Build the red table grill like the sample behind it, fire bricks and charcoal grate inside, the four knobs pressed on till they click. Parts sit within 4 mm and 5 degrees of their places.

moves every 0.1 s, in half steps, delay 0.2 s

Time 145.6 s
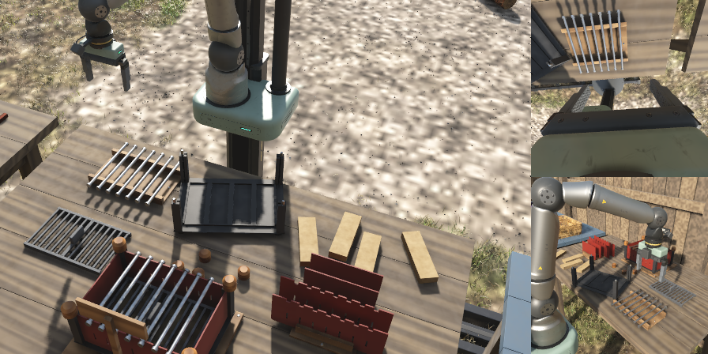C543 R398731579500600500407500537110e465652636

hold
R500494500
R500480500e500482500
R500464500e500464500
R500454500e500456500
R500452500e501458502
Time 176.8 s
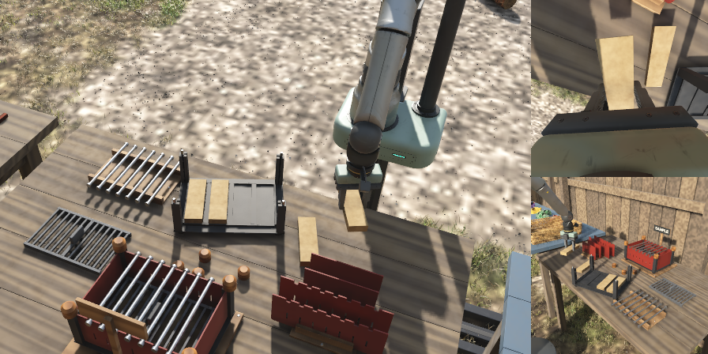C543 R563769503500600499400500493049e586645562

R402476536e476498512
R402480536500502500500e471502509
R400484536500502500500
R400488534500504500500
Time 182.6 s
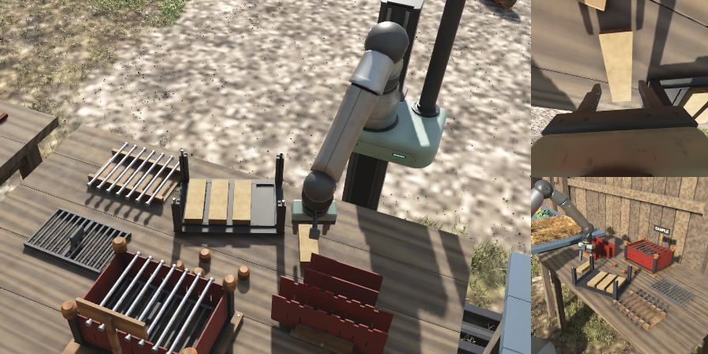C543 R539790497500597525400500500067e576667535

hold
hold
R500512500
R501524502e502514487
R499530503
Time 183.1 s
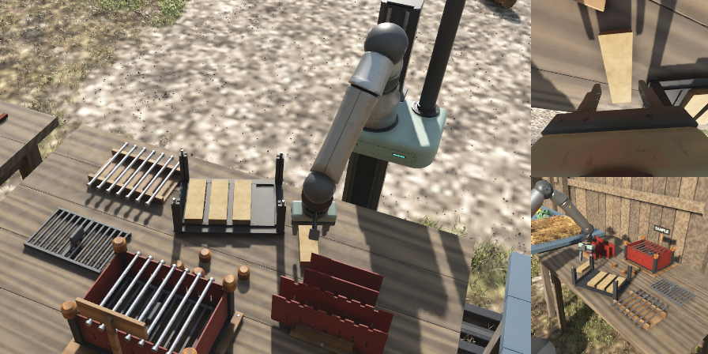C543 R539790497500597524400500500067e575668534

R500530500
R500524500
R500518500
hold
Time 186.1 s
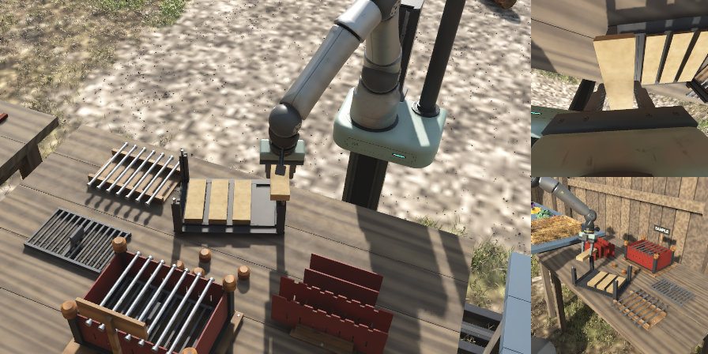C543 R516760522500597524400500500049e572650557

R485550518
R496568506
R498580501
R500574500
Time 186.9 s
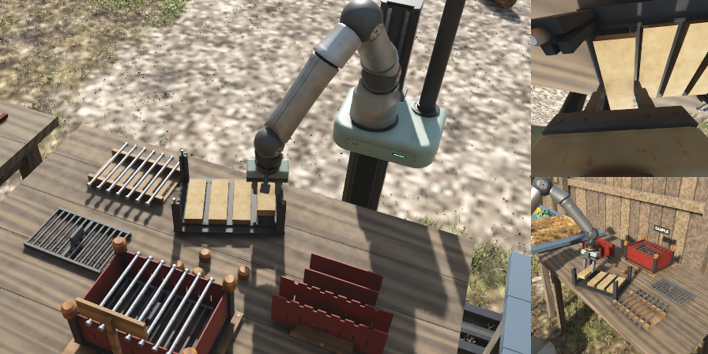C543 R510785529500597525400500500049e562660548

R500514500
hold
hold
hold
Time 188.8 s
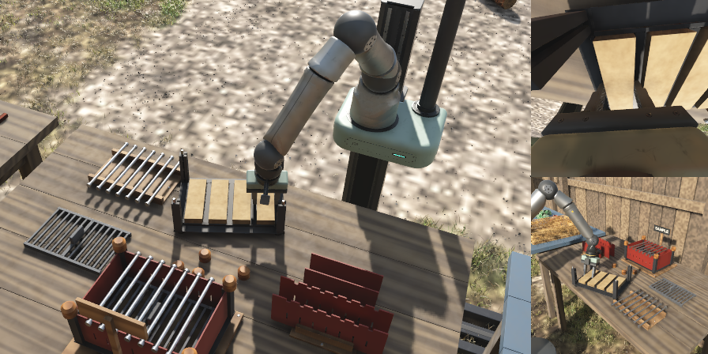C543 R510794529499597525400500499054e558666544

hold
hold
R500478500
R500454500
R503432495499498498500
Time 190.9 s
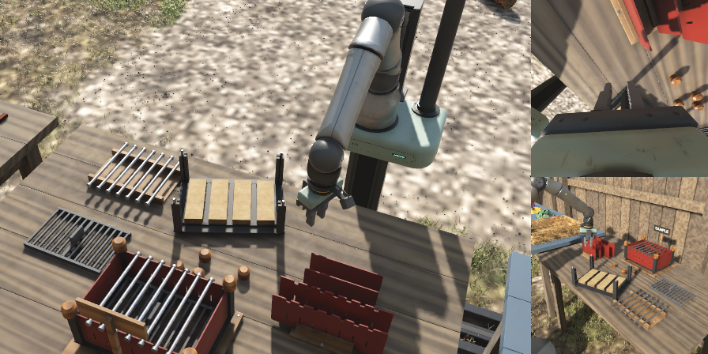C543 R541764483500600509428506430027e574657547

R549508430491466499500
R542508436493470498500
R535508447494476500500
R526508462496482499500
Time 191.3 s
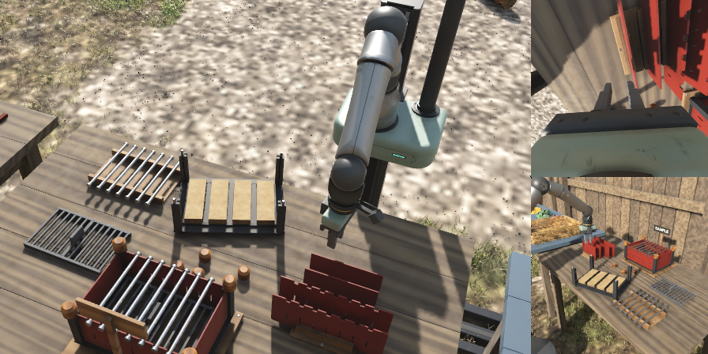C543 R552766467500600503449503414027e575662540

R517508476497488499500
hold
R503500497
hold
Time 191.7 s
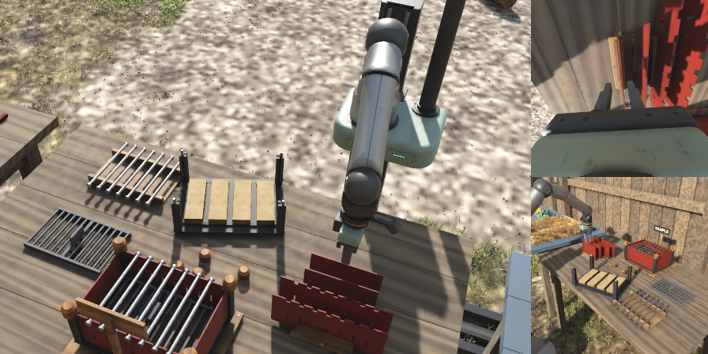C543 R558768458500600501462501407027e576666536

hold
R498516501
R499532503
R501542502
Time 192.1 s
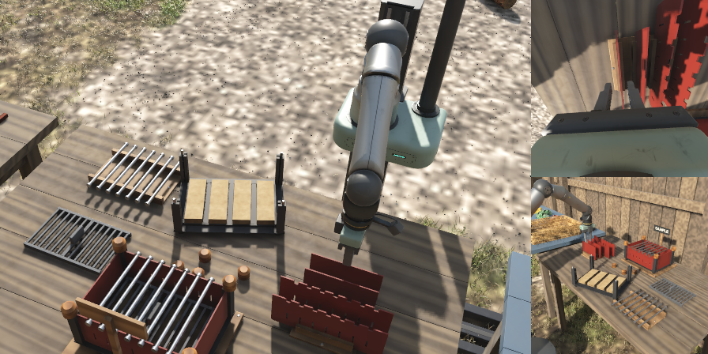C543 R559768458500600500463500407027e576666536

R500544500
R500544500
R500542500e503516484
R500530500
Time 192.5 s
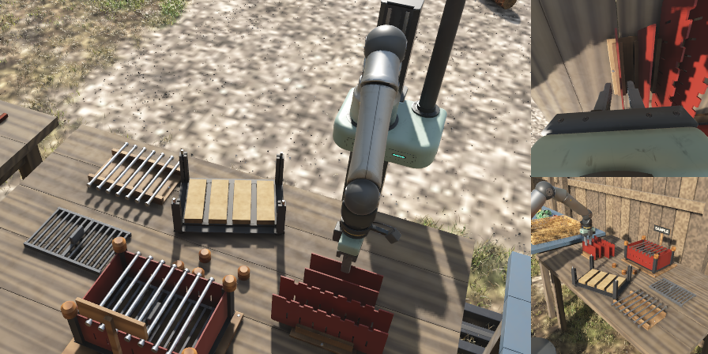C543 R559776458500600500463500407027e575670533

R500522500
R500512500
hold
hold
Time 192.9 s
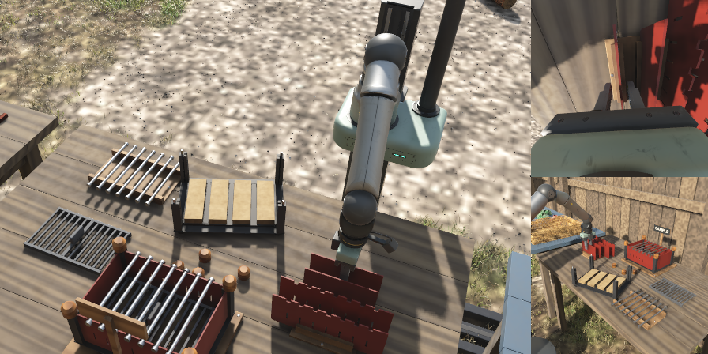C543 R559783458500600500463500407027e575673530

R500500500498500501472
hold
hold
hold
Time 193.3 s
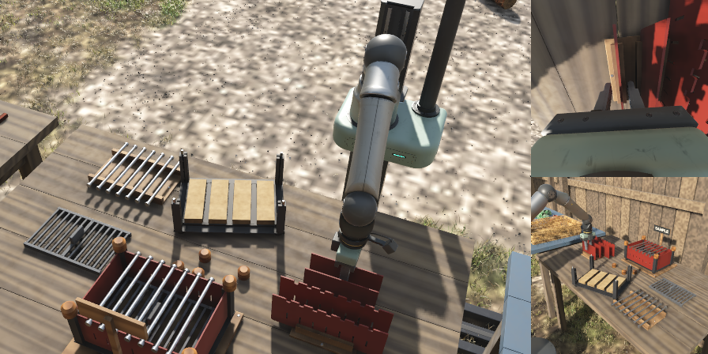C543 R559784458500600500463500407026e575673530

hold
hold
R500478500
R498458501
R493442504500502500500
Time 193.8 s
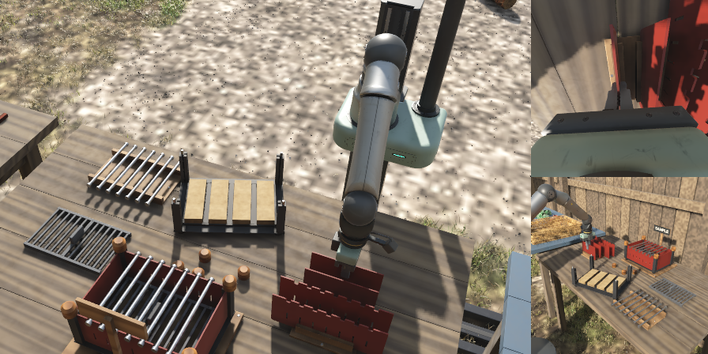C543 R559784458500600499463499407002e575673530

R484438509500504500500
R461440523500512500500
R438450541500520500500
R420460551500524500500
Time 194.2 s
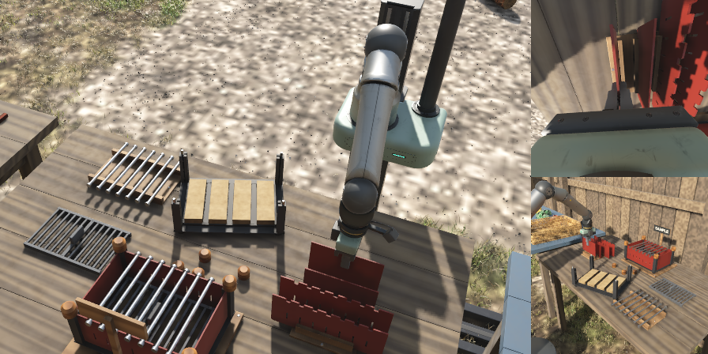C543 R557773459500600500461500408003e575668535

R417466554500526500500
R417470556502526499500
R417472554502526499500
R415476555500526500500
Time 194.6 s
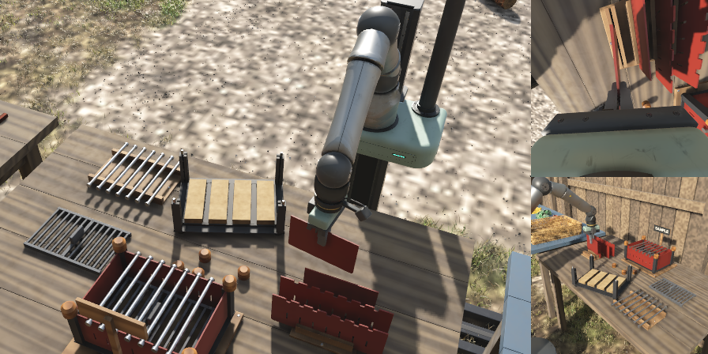C543 R541764469500600499446500416003e570661543

R415478557500528500500
R415478557500528500500
R413480555500526500500e479496519
R413480555501526502500
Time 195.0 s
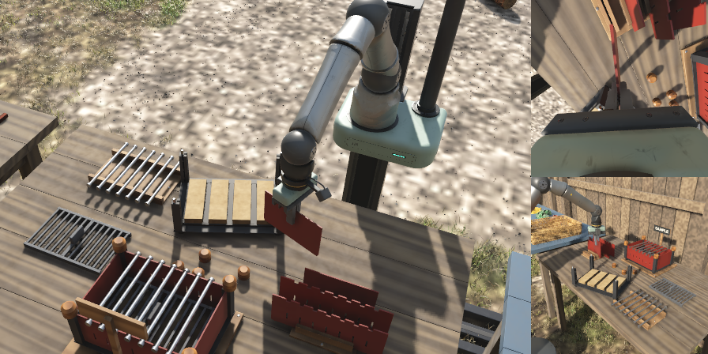C543 R523759481501600500430500429003e564658550

R415480555501526502500
R415482557500528500500
R413482557500528500500
R413482555500526500500
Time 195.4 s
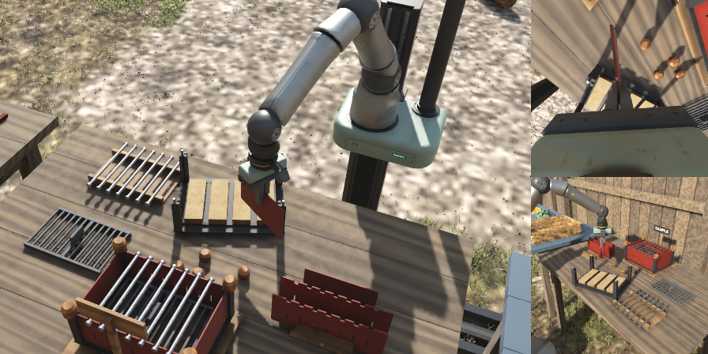C543 R506756492500600500418500442003e559657554

R413482555500526500500
R415484557500528500500
R415484557501528502500
R413484557500526500500
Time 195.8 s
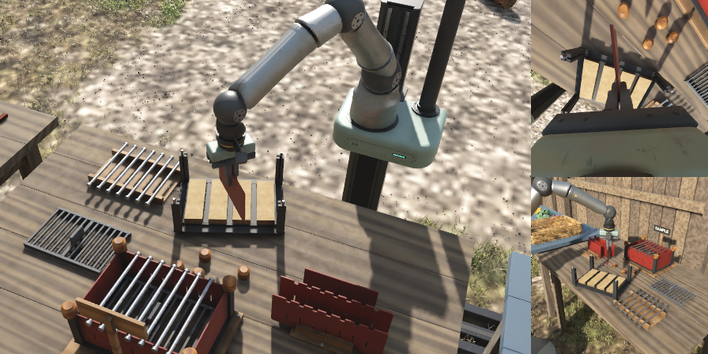C543 R484752506501600500407500463003e551659557

R415484555500526500500
R417484554500526500500
R425486549500524500500
R438490541501520502500
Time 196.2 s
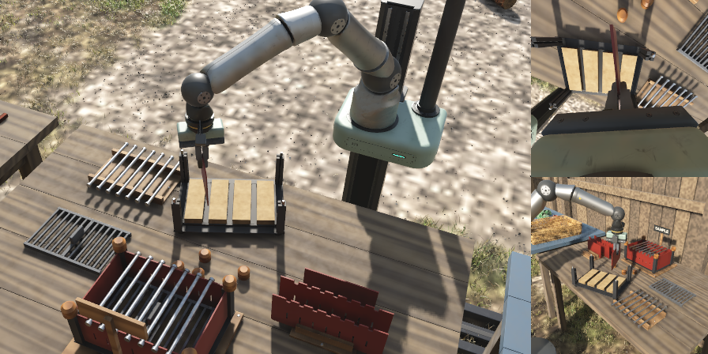C543 R465749519501600500401501483003e541664560

R453496530501514502500
R474502517500508500500
R488510508
R499514503
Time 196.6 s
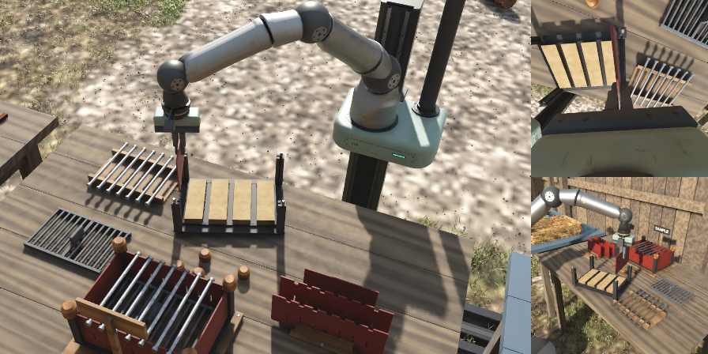C543 R451747528500600500400500498003e533670562

R501514497
hold
R500500500
hold
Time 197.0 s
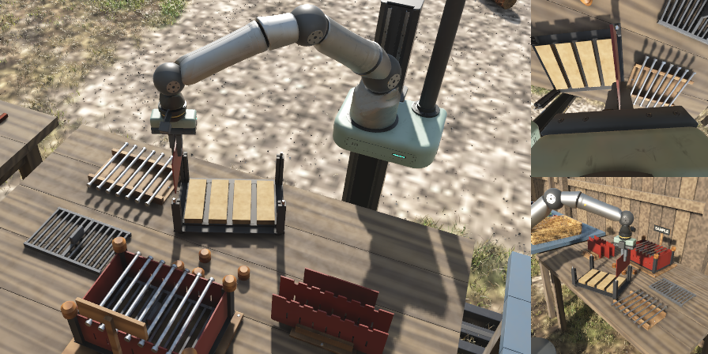C543 R450750528500600500400500500003e531672562

hold
R501506502500502500500
R499516503
R498518501
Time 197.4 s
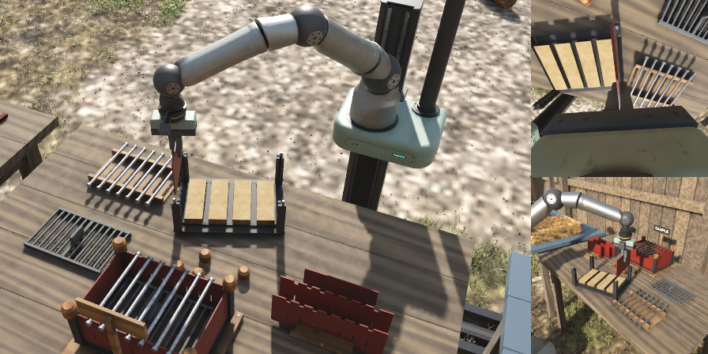C543 R450751528500600500400500500003e531672562

R500514500
R502512499
R500512500
R500514500
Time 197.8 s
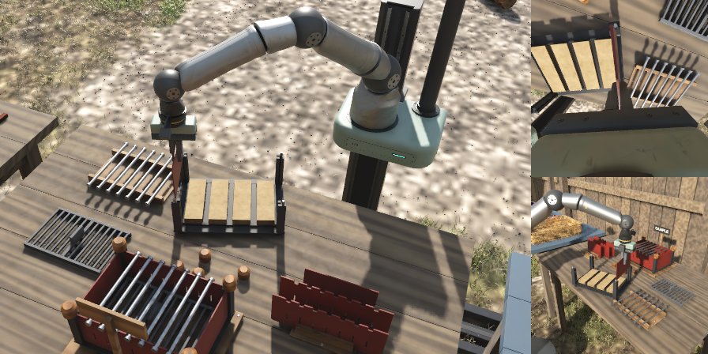C543 R450755529500600500400500500003e531673562

R501512502
hold
R500498500
hold
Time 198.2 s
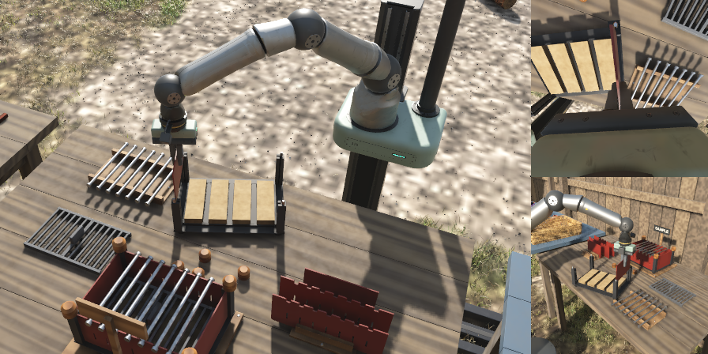C543 R450758529501600500400501500003e530674561

hold
R500514500
R500534500
R500550500e494518487
R500556500
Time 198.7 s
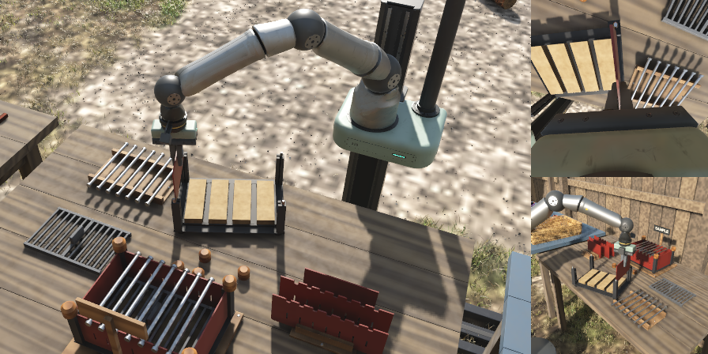C543 R450759529500600500400500500003e530675561

R500560500
R500556500
R499544503
R500532500
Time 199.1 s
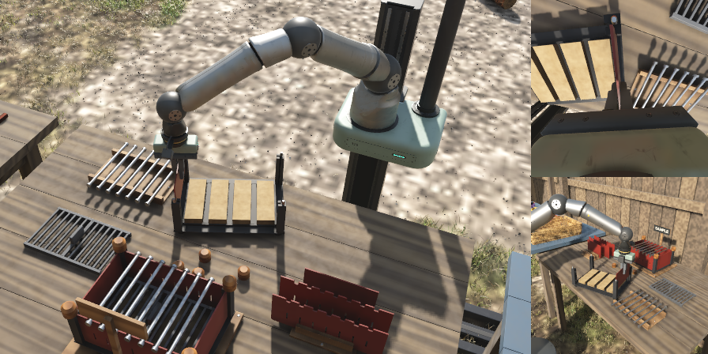C543 R450772528501600500400501500003e528679559

R500522500
R500514500
hold
hold
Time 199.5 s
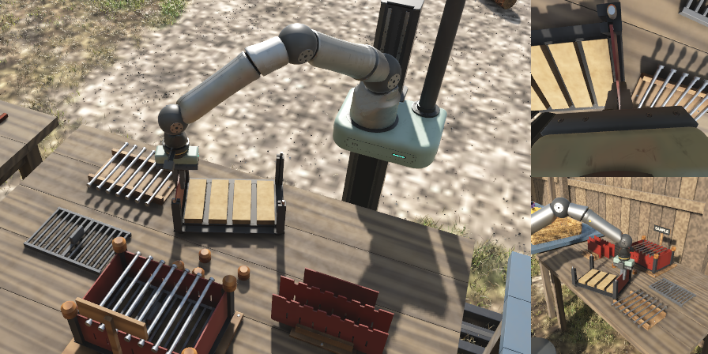C543 R450781529500600500400500500003e526683558

R498502501500500500517
hold
hold
hold
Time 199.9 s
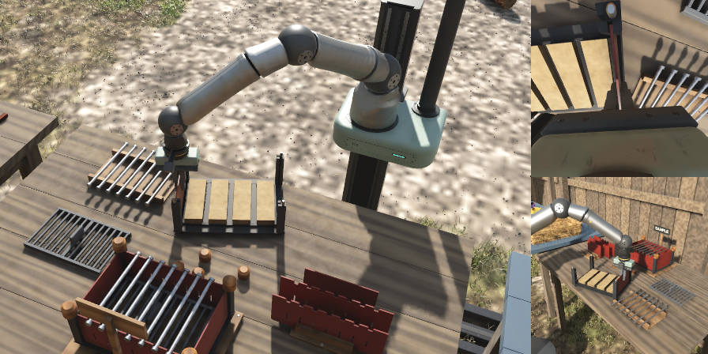C543 R449781529500600500400500500019e525683558

hold
hold
hold
R502480499
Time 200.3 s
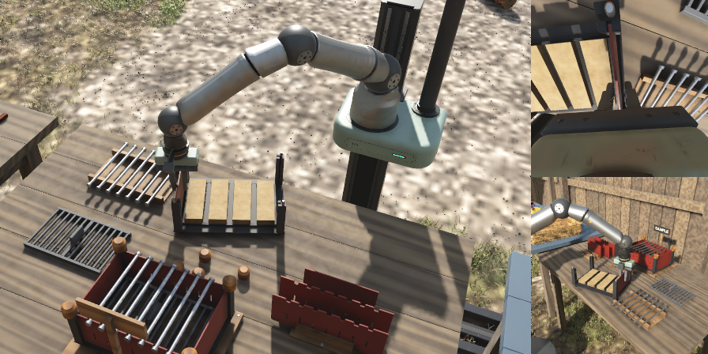C543 R449781529500600500400500500020e525683558

R502456499
R500440500
R502438499
R512444492500496500500
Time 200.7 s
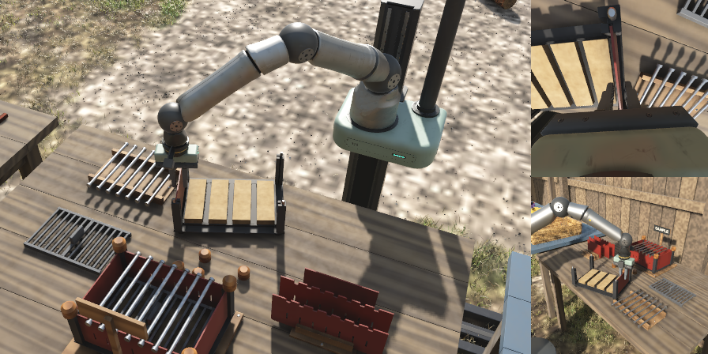C543 R450777529500600500400500500020e527681558

R527452479500490500500
R550466459500484500500
R572478443500478500508
R582486436500474500500
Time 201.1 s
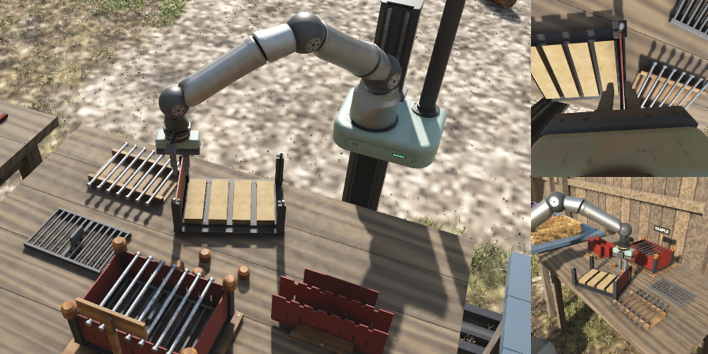C543 R452765526500600500400500497020e531675559

R584492433500472500500
R584496433500472500500e547478476
R584498433499472498500
R584502433499472498500
